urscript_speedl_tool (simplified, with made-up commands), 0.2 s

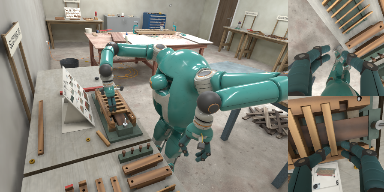R -143 603 857, 15 99 -7, 32 -12 -94, 23, tips 0 -21 145, 12 19 147, -12 19 146. L 223 508 453, 0 100 0, -96 0 26, 25, tips 0 22 146, 12 -21 147, -12 -21 146. Base. Camera 721, 4 51 86, 100 -8 0

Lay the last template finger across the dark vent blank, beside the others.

right: speedl(in_tool([-0.062, 0.049, -0.063, 0.04, -0.07, 0.61]), a=5)
right: rq_move(204)
right: set_thumb([0.000, 0.000, 0.000])
right: set_index([0.000, 0.000, 0.000])
right: set_middle([0.000, 0.008, 0.000])
left: speedl(in_tool([0.000, 0.000, 0.000, 0.00, 0.00, 0.00]), a=5)
left: rq_move(204)
left: set_thumb([0.000, 0.000, 0.000])
left: set_index([0.000, 0.000, 0.000])
left: set_middle([0.000, 0.000, 0.000])
set_base([0.000, 0.000, 0.00])
